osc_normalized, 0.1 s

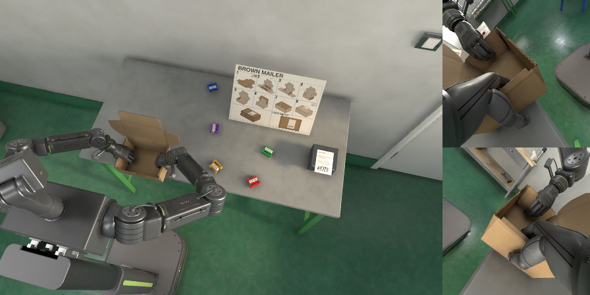R 414 -118 815, 0 -2 -100, 3 100 -2, 10, tips 13 30 103, 18 52 105, 3 53 104, -11 55 101, -23 52 92. L 412 96 799, -1 15 -99, -1 99 15, 49, tips 13 -9 104, 17 -72 105, 4 -69 105, -10 -68 103, -23 -67 91. Base. Camera -38 -548 2237, 39 12 -91, 24 -97 -3

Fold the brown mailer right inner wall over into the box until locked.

[0.000, -0.002, 0.000, 0.028, -0.008, 0.000, 1.00, 0.006, 0.002, -0.006, 0.000, 0.000, 0.000, 0.000, 0.000, 0.000, 0.000, 0.000, 0.000, 0.000, 0.000, 0.000, 0.000, 0.000, 0.000, 0.000, 0.000, 0.000, -0.18, 0.000, 0.000, 0.000, 0.000, 0.000, 0.000, 0.000, 0.000, 0.000, 0.000, 0.000, 0.000, 0.000, 0.000, 0.000, 0.000, 0.000, 0.000]
